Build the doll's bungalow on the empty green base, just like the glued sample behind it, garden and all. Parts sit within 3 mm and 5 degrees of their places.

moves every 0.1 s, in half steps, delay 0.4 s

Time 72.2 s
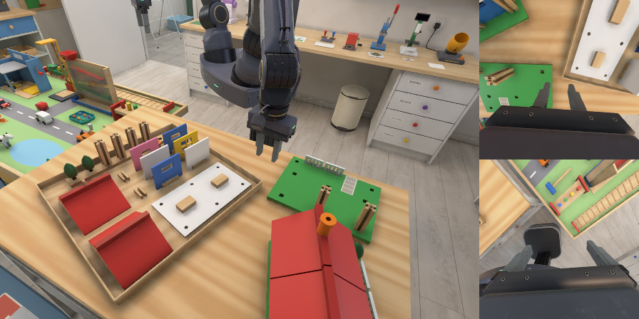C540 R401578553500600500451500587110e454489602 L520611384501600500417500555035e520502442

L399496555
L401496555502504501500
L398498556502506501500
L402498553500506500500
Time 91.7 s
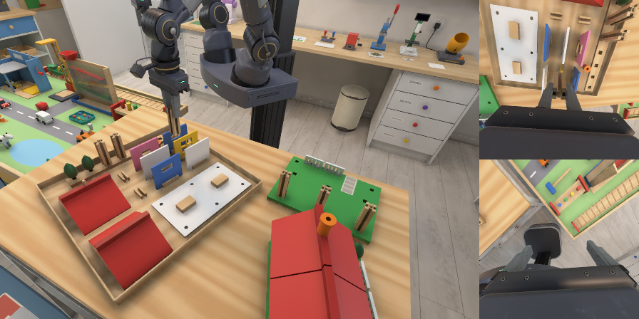C540 R401578553500600500451500587110e454489602 L459599412500600500423500564023e502494458

L607510471500496500500
L607510471500496500500
L608508472
L607508471500496500500
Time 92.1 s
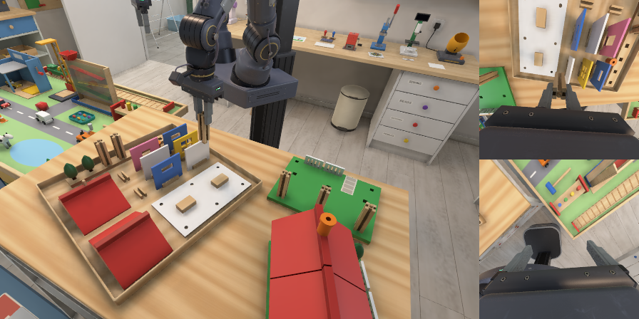C540 R401578553500600500451500587110e454489602 L482600406500600500421500562023e514492458

L605510470
L607510471501496498500
L607508471499496497500
L609508470498496499500
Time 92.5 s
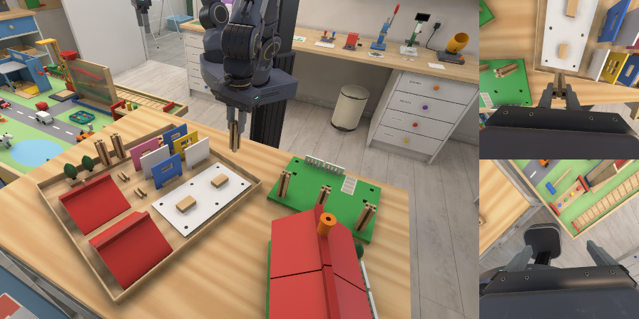C540 R401578553500600500451500587110e454489602 L505602399500600500420500560023e521492456

L608510472500496500500
L606510473500496500500
L607510471
L604508472498496499500
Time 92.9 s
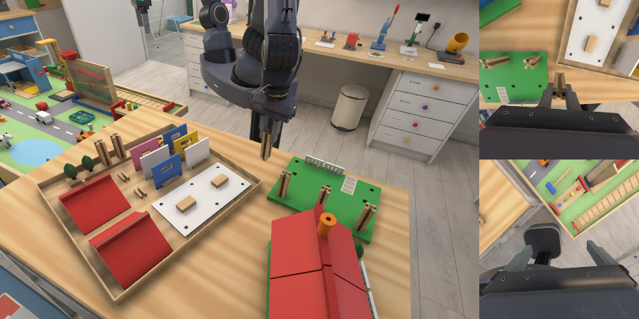C540 R401578553500600500451500587110e454489602 L527605393500600501418500557023e524495452

L608510472e520540452
L607510471498496499500
L607510471
L604508472500496500500
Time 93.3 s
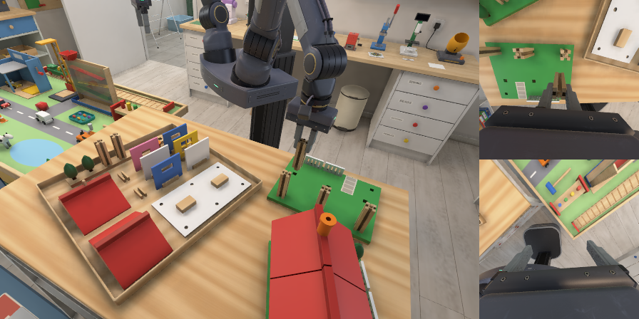C540 R401578553500600500451500587110e454489602 L550607386500600501417499555023e527501443

L606508473500496500500
L599510474498496499500
L589514477
L561528484498498499500
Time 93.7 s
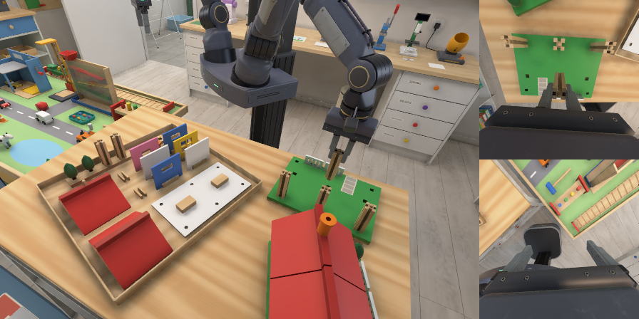C540 R401578553500600500451500587110e454489602 L573610380500600500415500553023e533510433

L535540492
L514538497
L504528499
L501512503
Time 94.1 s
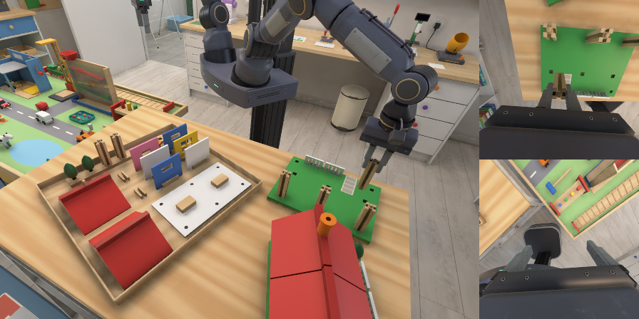C540 R401578553500600500451500587110e454489602 L594612374500600500414500551023e544523426

hold
hold
hold
hold
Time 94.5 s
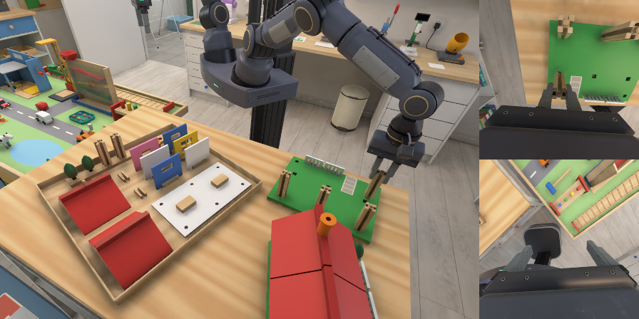C540 R401578553500600500451500587110e454489602 L598620372500600500414500551023e548529423

hold
L499498502
L499498504
hold
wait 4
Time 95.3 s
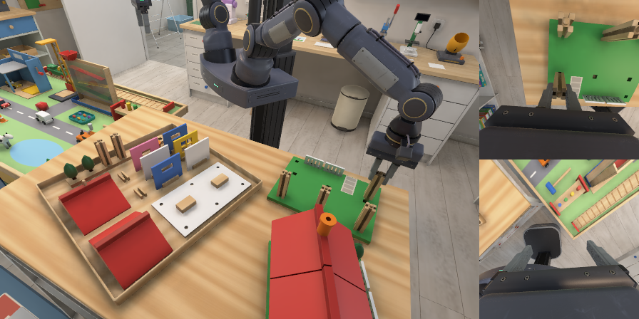C540 R401578553500600500451500587110e454489602 L598621373500600500414500550023e548530423

hold
L499502502
L500508500501498498500
L500510500
L499508502
L501508504
L501508503
L501510503
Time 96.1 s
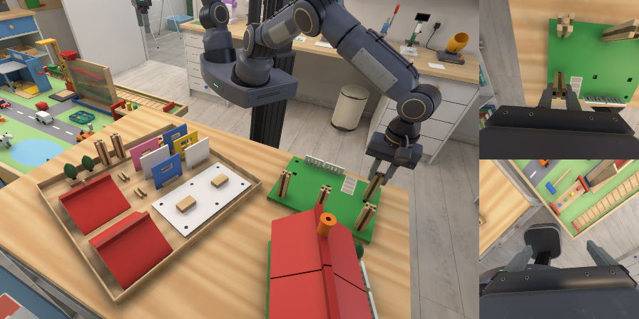C540 R401578553500600500451500587110e454489602 L598622373500600500413500550023e548530422

L499512502
L499512502
L499508502
hold
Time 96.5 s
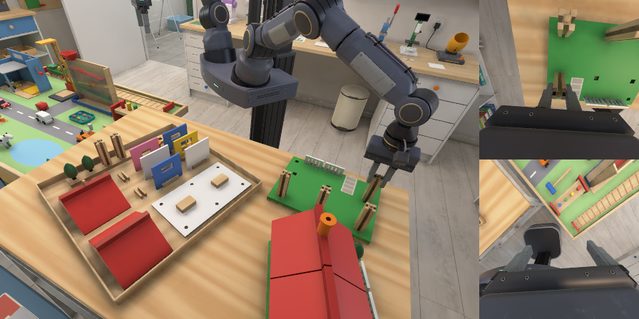C540 R401578553500600500451500587110e454489602 L598624373501600500413501550023e548531422

hold
L501504503500500500512
hold
hold
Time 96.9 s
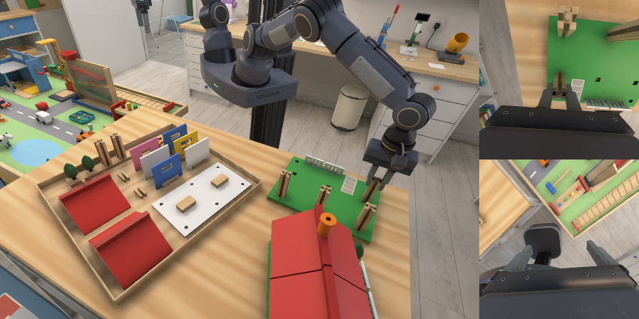C540 R401578553500600500451500587110e454488602 L598626373501600500413501550023e548532421

L499502502
hold
hold
hold
hold
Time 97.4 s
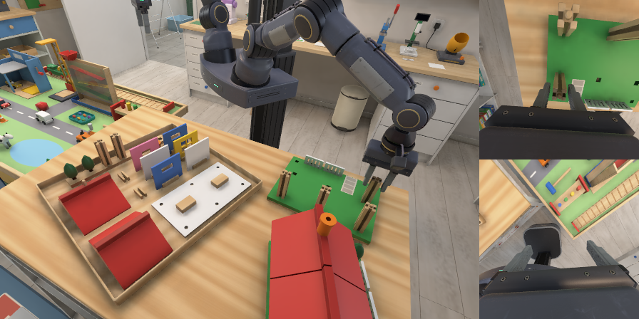C540 R401578553500600500451500587110e454489602 L598627373501600500413500550035e548533421

L501478503
L501456503
L499432502
L490424505
L457436512500502500500
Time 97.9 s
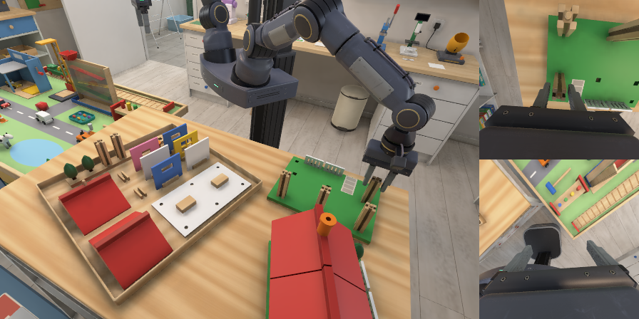C540 R401578553500600500451500587110e454489602 L598627373501600500413501550035e548533421

L423458519e446440525
L400478523500504500500e438440529
L394492527500504500500e443446532
L392498527500504500500
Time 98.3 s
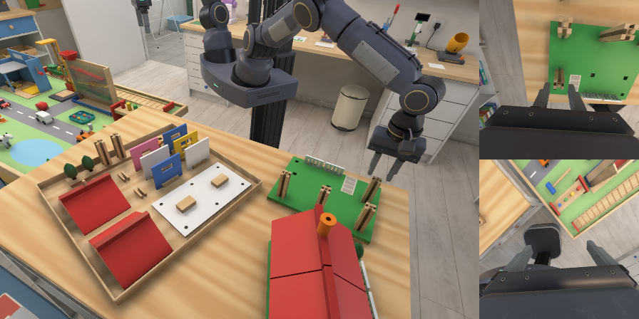C540 R401578553500600500451500587110e454489602 L598615373501600500413501550035e546526424

L392500527
L392500528502504501500
L394498527
L390498526499504502500
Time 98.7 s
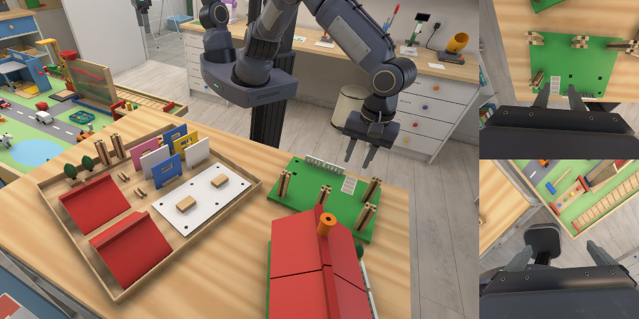C540 R401578553500600500451500587110e454489602 L578609377501600500415501552035e534513431

L392498527499504502500
L390498528500504500500
L392498528500504500500
L392498528
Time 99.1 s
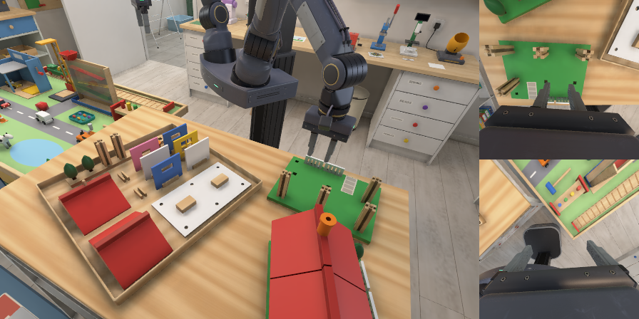C540 R401578553500600500451500587110e454489602 L555609382501600500416501554035e526504439

L392500527501504503500
L393500525
L394498527500504500500
L392498528500504500500
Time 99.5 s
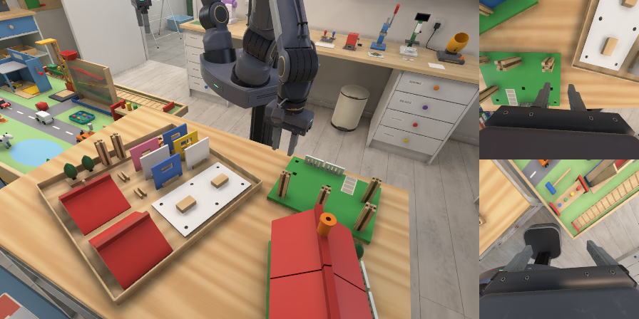C540 R401578553500600500451500587110e454489602 L531609388501600500417501556035e520499446

L394498527500504500500e453500511
L392500527502504501500
L390500526499504502500
L392500527499504502500
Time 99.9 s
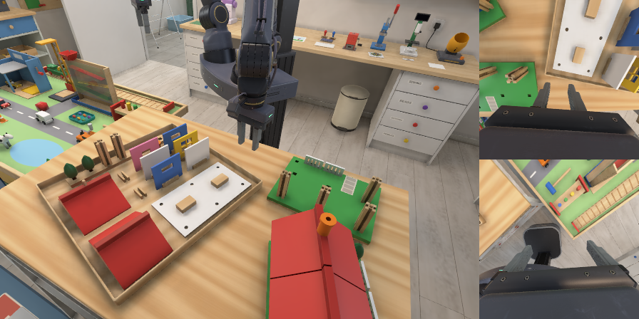C540 R401578553500600500451500587110e454489602 L508609393501600500419501558035e514497450

L390498528
L392498527500504500500
L390498526
L390498526501504503500
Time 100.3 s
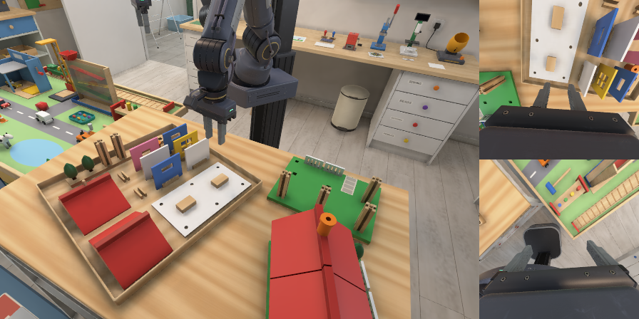C540 R401578553500600500451500587110e454488602 L485610398501600500421501561035e504497452

L390500526501504503500
L395500525500504500500
L392498527500504500500
L394498527499504502500
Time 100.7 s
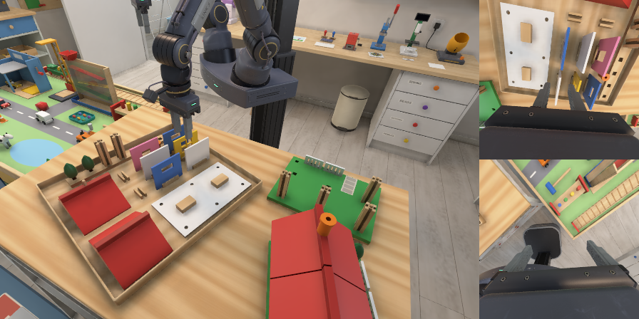C540 R401578553500600500451500587110e454488602 L461610404501600500422501563035e493500454

L397500526499504502500
L402500524499504502500
L407500521
L423508519499502502500
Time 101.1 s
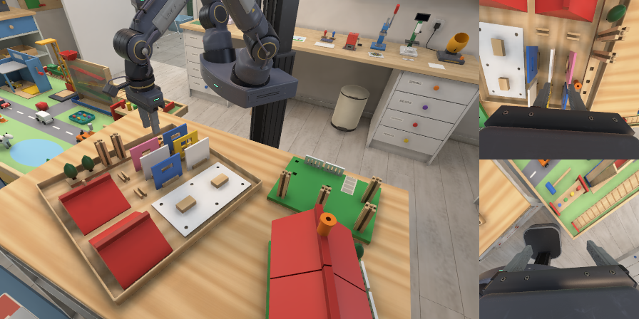C540 R401578553500600500451500587110e454488602 L437610409501600500424500565035e480506456

L446520512500502500500
L472524507500502500500e471532504
L490524503
L499514502
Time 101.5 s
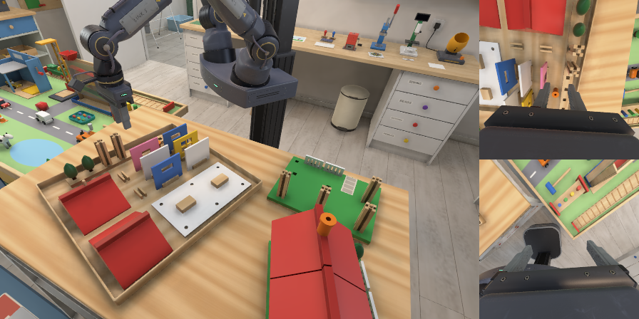C540 R401578553500600500451500587110e454488602 L415610414500600500426500567035e468514459

hold
hold
hold
hold
